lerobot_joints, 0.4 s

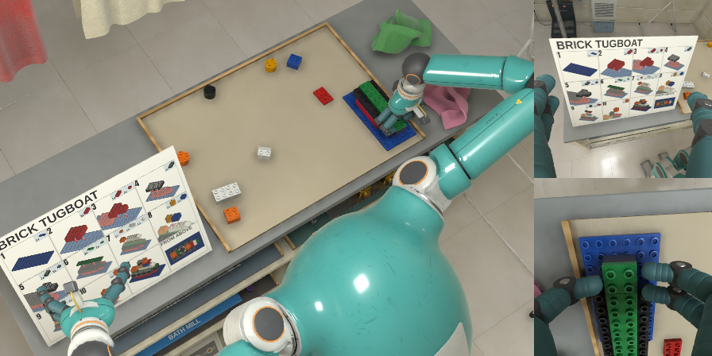R joints 82 133 -75 135 104 -63 -58, 288 -444 57, 1 0 -100, 16 99 0, 34, tips 0 -27 129, 12 24 130, -12 25 130. L joints 134 147 -66 118 -47 77 -96, 328 426 380, 73 -37 -58, -38 -92 11, 126, tips 0 75 145, 12 -74 147, -12 -74 147. Torso joints 396. Base. Camera -225 591 1720, 32 -36 -87, -68 -73 5
{"right_j1.pos": 81.5, "right_j2.pos": 132.7, "right_j3.pos": -75.2, "right_j4.pos": 135.2, "right_j5.pos": 104.0, "right_j6.pos": -62.8, "right_j7.pos": -58.0, "right_grip.pos": 27, "right_thumb_x.pos": 0.0, "right_thumb_y.pos": -27.2, "right_thumb_z.pos": 129.5, "right_index_x.pos": 11.5, "right_index_y.pos": 24.2, "right_index_z.pos": 130.0, "right_middle_x.pos": -11.5, "right_middle_y.pos": 24.6, "right_middle_z.pos": 130.1, "left_j1.pos": 133.9, "left_j2.pos": 147.0, "left_j3.pos": -66.0, "left_j4.pos": 118.3, "left_j5.pos": -46.8, "left_j6.pos": 77.3, "left_j7.pos": -96.2, "left_grip.pos": 100, "left_thumb_x.pos": 0.0, "left_thumb_y.pos": 75.1, "left_thumb_z.pos": 145.5, "left_index_x.pos": 11.5, "left_index_y.pos": -74.1, "left_index_z.pos": 146.5, "left_middle_x.pos": -11.5, "left_middle_y.pos": -74.1, "left_middle_z.pos": 146.5, "t1.pos": 396.4, "forward.pos": 0.0, "left.pos": 0.0, "turn_left.pos": 0.0}

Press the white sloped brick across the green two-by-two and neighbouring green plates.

{"right_j1.pos": 83.6, "right_j2.pos": 129.4, "right_j3.pos": -69.8, "right_j4.pos": 135.5, "right_j5.pos": 106.5, "right_j6.pos": -68.4, "right_j7.pos": -64.2, "right_grip.pos": 33, "right_thumb_x.pos": 0.0, "right_thumb_y.pos": -30.2, "right_thumb_z.pos": 129.5, "right_index_x.pos": 11.5, "right_index_y.pos": 29.2, "right_index_z.pos": 131.0, "right_middle_x.pos": -11.5, "right_middle_y.pos": 28.6, "right_middle_z.pos": 131.1, "left_j1.pos": 133.9, "left_j2.pos": 147.0, "left_j3.pos": -66.1, "left_j4.pos": 118.3, "left_j5.pos": -46.8, "left_j6.pos": 77.2, "left_j7.pos": -96.2, "left_grip.pos": 100, "left_thumb_x.pos": 0.0, "left_thumb_y.pos": 75.1, "left_thumb_z.pos": 145.4, "left_index_x.pos": 11.5, "left_index_y.pos": -74.1, "left_index_z.pos": 146.5, "left_middle_x.pos": -11.5, "left_middle_y.pos": -74.1, "left_middle_z.pos": 146.5, "t1.pos": 396.4, "forward.pos": 0.1, "left.pos": -0.1, "turn_left.pos": 0.0}
